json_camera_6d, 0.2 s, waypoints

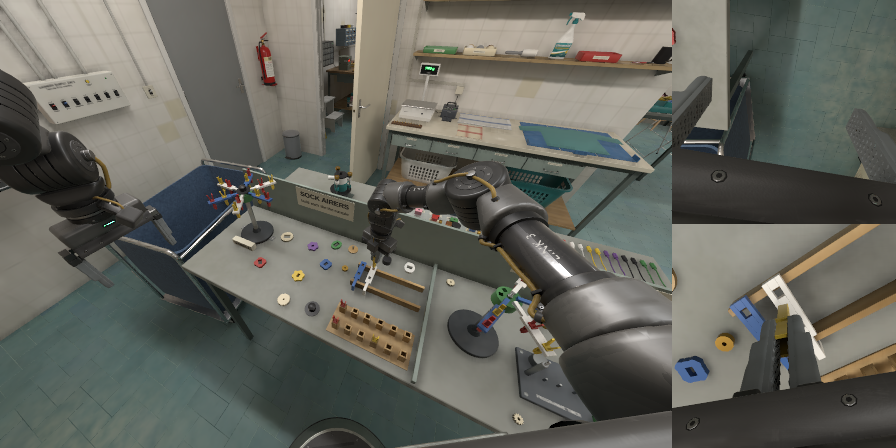R 144 125 817, 0 73 69, 71 48 -51, 8. L -391 68 448, 0 73 68, -51 59 -63, 110. Base. Camera 1626, 0 -73 -69
{"right": {"position": [0.144, 0.125, 0.817], "rotation": [0.706, -0.486, 0.516, 0.709, 0.484, -0.514], "gripper": 0.008}, "left": {"position": [-0.391, 0.068, 0.448], "rotation": [0.862, 0.347, -0.369, -0.506, 0.590, -0.629], "gripper": 0.110}, "base": [0.000, 0.000, 0.000]}

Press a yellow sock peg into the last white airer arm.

{"right": {"position": [0.146, 0.123, 0.825], "rotation": [0.491, -0.603, 0.629, 0.871, 0.340, -0.354], "gripper": 0.000}, "left": {"position": [-0.391, 0.068, 0.448], "rotation": [0.862, 0.347, -0.369, -0.506, 0.590, -0.629], "gripper": 0.110}, "base": [0.000, 0.000, 0.000]}
